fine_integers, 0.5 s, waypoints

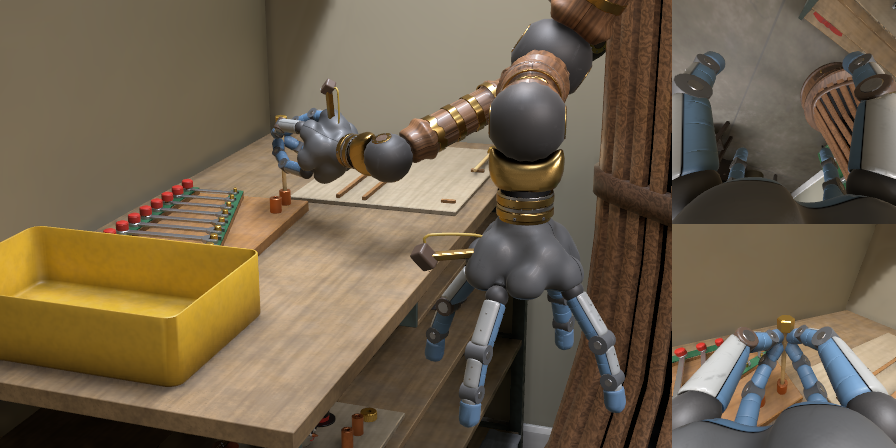R 332 -606 153, 23 -97 -5, -73 -14 -67, 9, tips 0 -14 179, 16 2 179, 1 15 178, -13 -1 178. L 477 328 105, 0 0 -100, 44 -90 0, 195, tips 0 110 179, 110 0 179, 0 -110 179, -110 0 179. Base. Camera 1157 1236 653, -43 -85 -32, -89 46 -2
33151,-60613,15306,10289,-17412,18346,922,0,-1353,17914,1556,228,17864,101,1530,17847,-1311,-105,17798,47669,32814,10484,30585,7115,-79,19540,0,10971,17885,10981,0,17880,-2,-10983,17879,-10983,0,17879,0,0,0

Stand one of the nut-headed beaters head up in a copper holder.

33091,-60561,14794,10299,-17427,18334,0,100,-478,17434,737,-492,17381,-569,620,17343,-695,478,17488,47674,32823,10475,30585,7115,-80,19540,0,10971,17885,10981,0,17880,-2,-10982,17879,-10983,0,17879,1,-13,0
